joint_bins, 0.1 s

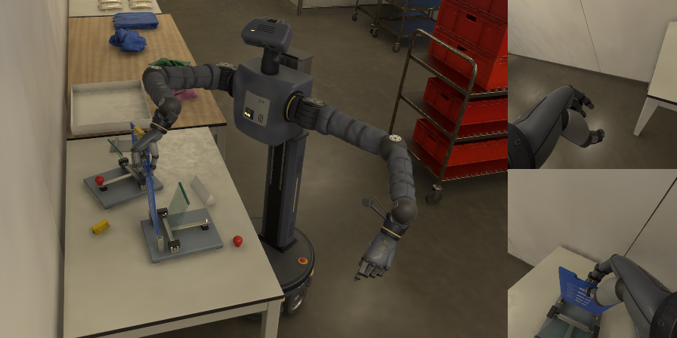R joints 102 12 -89 76 62 -74 102, 680 34 1088, 19 39 -90, 90 -43 0, 1, tips 15 40 124, 23 56 125, 7 55 125, -10 43 55, -22 42 50. L joints 105 96 -107 65 117 -55 -15, 433 695 943, 9 -30 -95, -94 -33 1, 30, tips 15 -16 124, 15 -77 126, 7 -44 74, -10 -40 66, -22 -39 60. Torso joints 652. Base. Camera 1442 1094 1986, -64 -52 -56, -66 75 5

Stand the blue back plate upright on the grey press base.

127 128 128 128 127 128 128 0 128 128 128 128 128 128 128 128 128 128 128 128 128 128 128 128 128 128 128 128 128 128 79 128 128 128 128 128 128 128 128 128 128 128 128 128 128 128 128 128 128 128
